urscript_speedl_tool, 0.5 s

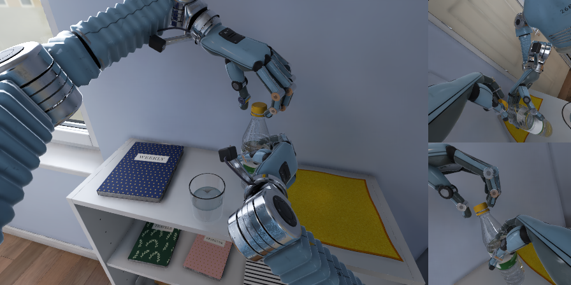R 91 302 413, -50 47 72, 79 -8 60, 59, tips 17 49 129, 25 125 127, 6 126 128, -11 125 122, -27 121 106. L 83 187 413, 17 98 13, -80 6 60, 42, tips 17 -62 129, 25 -119 127, 7 -122 127, -11 -117 123, -28 -120 106. Camera 444, 0 56 83, 100 0 0

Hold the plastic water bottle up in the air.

speedl(in_tool([0.000, 0.000, 0.000, 0.00, 0.00, 0.00]), a=5) # right
rq_move(153) # right
set_thumb([-0.003, 0.000, 0.001]) # right
set_index([0.000, 0.000, 0.000]) # right
set_middle([0.000, 0.000, 0.000]) # right
set_ring([0.000, 0.000, 0.000]) # right
set_little([0.000, 0.000, 0.000]) # right
speedl(in_tool([-0.002, -0.001, 0.000, 0.00, 0.02, -0.13]), a=5) # left
rq_move(151) # left
set_thumb([0.000, 0.001, 0.003]) # left
set_index([0.000, 0.003, 0.002]) # left
set_middle([0.000, 0.008, 0.002]) # left
set_ring([0.000, 0.000, 0.000]) # left
set_little([0.000, 0.000, 0.000]) # left
